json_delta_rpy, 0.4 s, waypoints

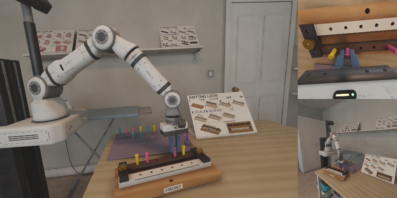R 664 -145 93, 1 0 -100, -98 -22 -1, 14. Base. Camera 550 -695 406, 2 99 -15, 100 -3 -6

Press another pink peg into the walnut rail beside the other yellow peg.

{"arm": {"position": {"x": 0.0, "y": 0.0, "z": -11.6}, "rotation": {"roll": 0.0, "pitch": -0.1, "yaw": 0.0}, "grip": 0.00}}
